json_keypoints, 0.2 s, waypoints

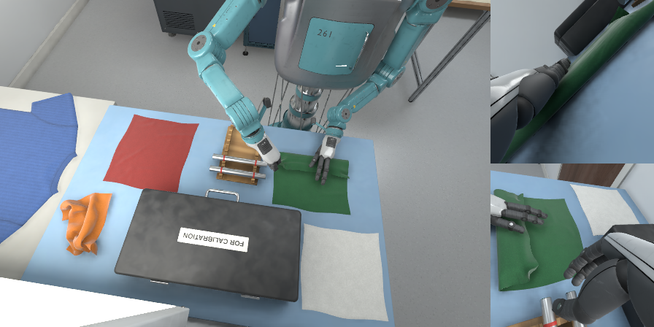R 492 -171 968, -33 2 -94, 67 71 -22, 31, tips 15 24 124, 21 70 125, 4 70 125. L 430 40 813, 44 -7 -90, -89 13 -44, 30, tips 56 -104 75, 27 -144 96, 4 -153 102. Base. Camera 905 -213 1683, -46 -3 -89, -14 99 3
{"right": {"points": [531.5, -173.6, 1081.7, 475.1, -188.8, 973.8, 509.6, -152.7, 962.8], "thumb": [14.8, 23.9, 124.1], "index": [21.1, 70.1, 125.4], "middle": [4.3, 69.9, 125.4]}, "left": {"points": [378.2, 48.3, 920.7, 408.4, 43.8, 802.0, 452.6, 37.2, 824.0], "thumb": [56.0, -103.5, 74.8], "index": [26.6, -143.6, 96.5], "middle": [4.1, -153.1, 101.6]}, "base": [0.0, 0.0, 0.000]}

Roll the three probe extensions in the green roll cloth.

{"right": {"points": [531.4, -173.6, 1081.7, 475.1, -188.7, 973.8, 509.4, -152.8, 962.8], "thumb": [15.0, 24.4, 124.1], "index": [21.0, 70.0, 125.4], "middle": [4.3, 70.0, 125.3]}, "left": {"points": [377.9, 48.2, 920.6, 408.0, 43.7, 801.9, 452.2, 37.1, 823.8], "thumb": [56.4, -103.5, 74.5], "index": [26.4, -143.0, 96.8], "middle": [4.0, -153.1, 101.5]}, "base": [0.0, -0.1, 0.000]}
